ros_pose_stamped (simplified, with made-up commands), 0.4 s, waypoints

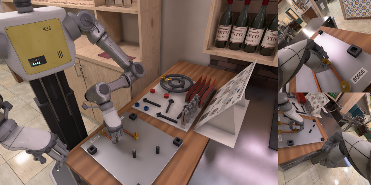R 564 -176 221, 0 -1 -100, 64 77 0, 38, tips 14 24 134, 25 78 135, 6 78 135, -11 78 131. L 493 76 43, 0 0 -100, -99 12 0, 19, tips 15 -31 134, 26 -65 136, 7 -68 136, -11 -44 71. Base. Camera 990 -165 676, -63 52 -58, 66 75 -5
right_pose: {position: {x: 0.5645, y: -0.1761, z: 0.2207}, orientation: {x: 0.340, y: 0.940, z: -0.002, w: 0.002}}
right_gripper: {position: 0.0383}
right_thumb: {thumb_x: 0.0141, thumb_y: 0.0236, thumb_z: 0.1340}
right_index: {index_x: 0.0247, index_y: 0.0780, index_z: 0.1354}
right_middle: {middle_x: 0.0063, middle_y: 0.0781, middle_z: 0.1351}
right_ring: {ring_x: -0.0112, ring_y: 0.0782, ring_z: 0.1313}
left_pose: {position: {x: 0.4928, y: 0.0762, z: 0.0434}, orientation: {x: 0.662, y: -0.750, z: -0.001, w: 0.001}}
left_gripper: {position: 0.0191}
left_thumb: {thumb_x: 0.0154, thumb_y: -0.0312, thumb_z: 0.1342}
left_index: {index_x: 0.0262, index_y: -0.0653, index_z: 0.1356}
left_middle: {middle_x: 0.0066, middle_y: -0.0677, middle_z: 0.1357}
left_ring: {ring_x: -0.0107, ring_y: -0.0435, ring_z: 0.0708}
base: {forward: 0.0000, left: 0.0000, turn_left: 0.000}

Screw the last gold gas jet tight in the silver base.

right_pose: {position: {x: 0.5644, y: -0.1762, z: 0.2208}, orientation: {x: 0.340, y: 0.940, z: -0.003, w: 0.002}}
right_thumb: {thumb_x: 0.0139, thumb_y: 0.0233, thumb_z: 0.1340}
right_index: {index_x: 0.0247, index_y: 0.0784, index_z: 0.1356}
right_middle: {middle_x: 0.0063, middle_y: 0.0784, middle_z: 0.1351}
left_pose: {position: {x: 0.4929, y: 0.0764, z: 0.0433}, orientation: {x: 0.627, y: -0.779, z: -0.001, w: 0.002}}
left_gripper: {position: 0.0020}
left_thumb: {thumb_x: 0.0156, thumb_y: -0.0397, thumb_z: 0.1329}
left_index: {index_x: 0.0250, index_y: -0.0617, index_z: 0.1344}
left_middle: {middle_x: 0.0066, middle_y: -0.0632, middle_z: 0.1341}
left_ring: {ring_x: -0.0107, ring_y: -0.0436, ring_z: 0.0659}
base: {forward: 0.0001, left: 0.0000, turn_left: 0.000}
